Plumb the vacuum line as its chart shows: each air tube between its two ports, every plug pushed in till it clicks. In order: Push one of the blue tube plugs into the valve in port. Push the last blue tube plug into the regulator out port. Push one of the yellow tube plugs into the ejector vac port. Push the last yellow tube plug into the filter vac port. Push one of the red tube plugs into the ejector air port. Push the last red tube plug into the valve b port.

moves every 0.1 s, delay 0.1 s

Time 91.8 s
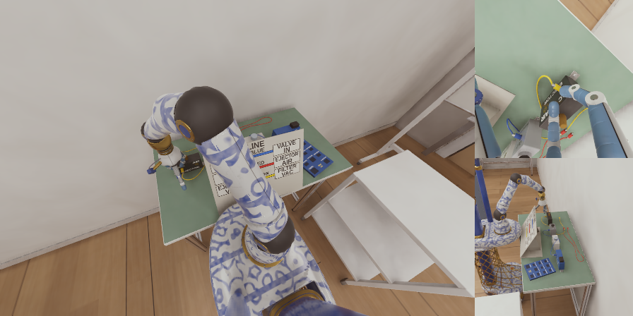C554 R433650346500600506450495586087t500383622i517510646m483510646e489542302 E478554

R479494542500459495500t500501501
R480503547500458496500
R483512547500459497500t500497497
R484518547501459497500
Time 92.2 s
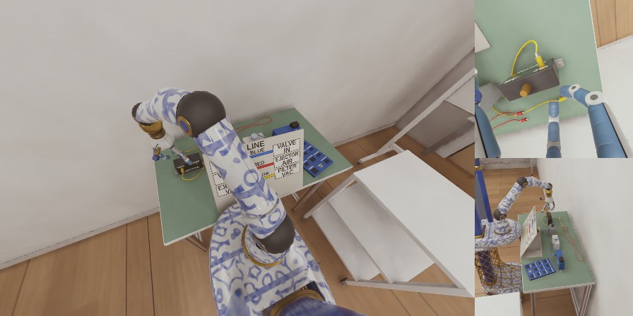C554 R425648363502600505410500544087t500384623i517510646m483510646e485550313 E478554

R485523548502459497500
R485526546503460497500
R487526540503464498500
R490523533503470499500
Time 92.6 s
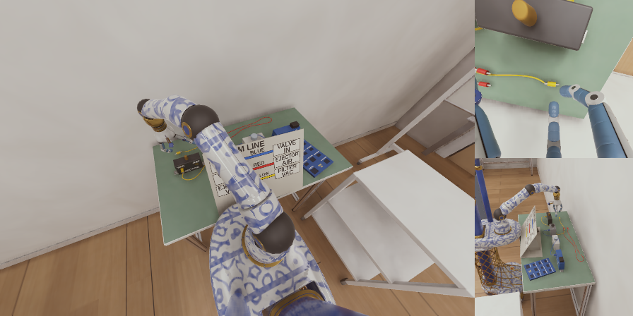C554 R419658382503600508401504486087t500383622i517510646m483510646e479568326 E478554

R493517525503478500500
R495511516502486500500
R497505508502493500500
hold
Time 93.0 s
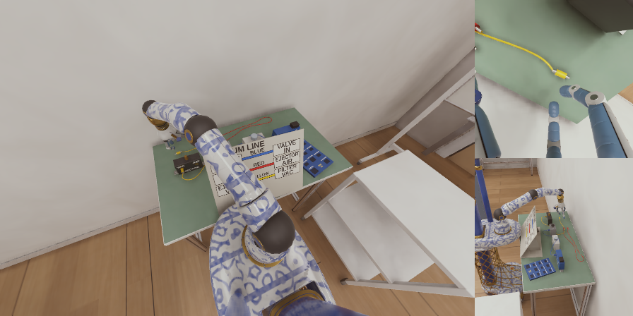C554 R416664391501599511409505459087t500383622i517510646m483510646e477581332 E478554

hold
R500500500
hold
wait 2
R508502498497499498500
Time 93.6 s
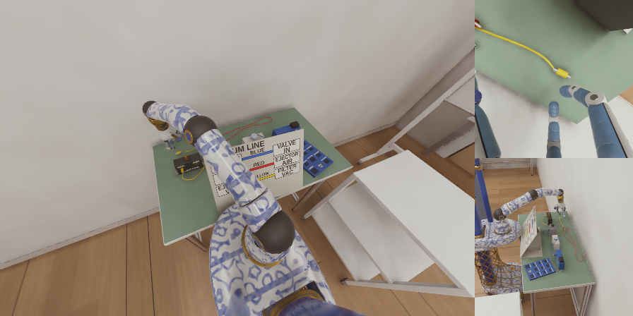C554 R416664391500599512409505458087t500383622i517510646m483510646e476581332 E478554

R515506495495497497500
R517511494495497496500
R514515495496497496500
R509518497496498497500
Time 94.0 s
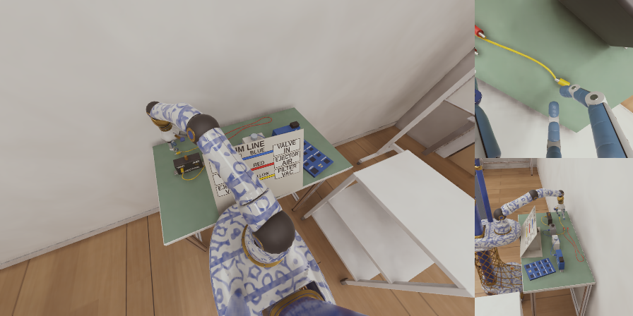C554 R421667390503600507411506455087t500383622i517510646m483510646e478581334 E478554

R506518498
R503514499
R501509499500499500500
R500504500
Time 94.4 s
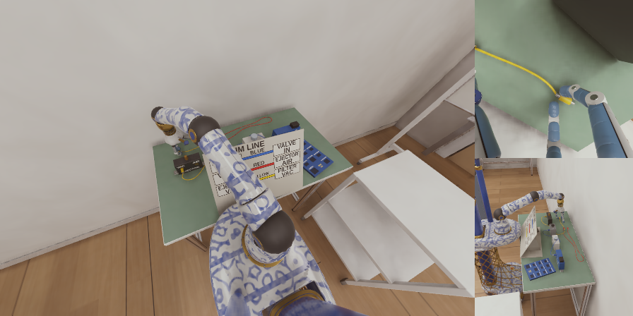C554 R424674388506600503412507453087t500383622i517510646m483510646e478584335 E478554

hold
hold
hold
Ri492495500m508495500
hold
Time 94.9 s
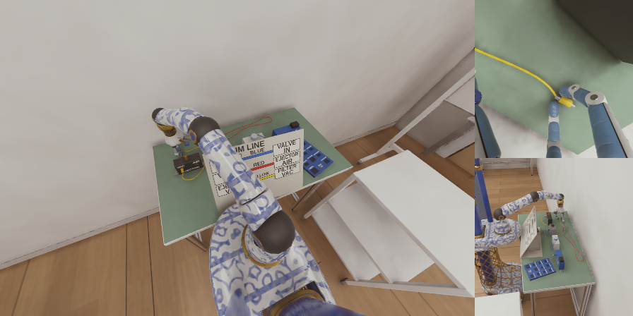C554 R424675388506600503412507452086t500383622i516509647m484509647e478584335 E478554

Rm507496500
Ri495497500
Ri496498500m503499500
Ri494498499m505499499
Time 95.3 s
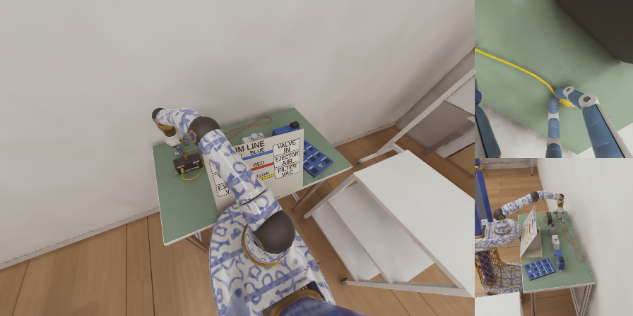C554 R424675388506600503412507452077t500383622i510505647m490505647e478584335 E478554

Ri494498498m506498499
Ri493499496m508498497
Ri493499495m509498496
Ri494500496m509499495
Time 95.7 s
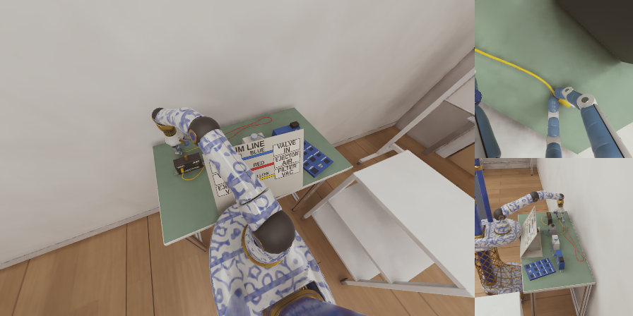C554 R424675388506600503412507452075t500383622i509504647m491505648e478584335 E478554

hold
hold
R500493500t500540525i490495486m508496486
R500487500
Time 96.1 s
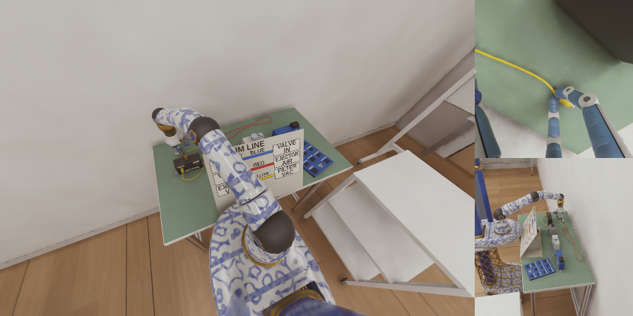C554 R424675388506600503412507452074t500383623i510505646m492504646e478584335 E478554

R501490500
Rt500517504
Rt500514501
Rt500513500
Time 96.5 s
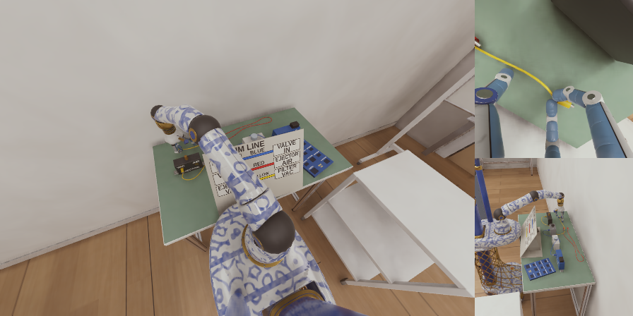C554 R424671388506600503412507452045t500425647i509501638m491501638e479583335 E478554

Rt500511500
Rt500504500
hold
hold
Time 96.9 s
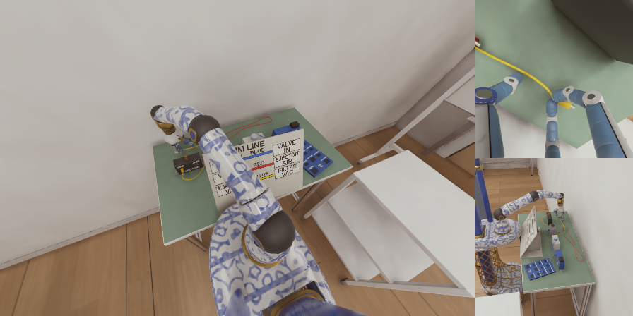C554 R424671389506600503412507452037t500437647i508501638m491501638e479583335 E478554

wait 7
R505489503500502500500
R512477508500505500500
R524471516500509501500
R535470522499512501500
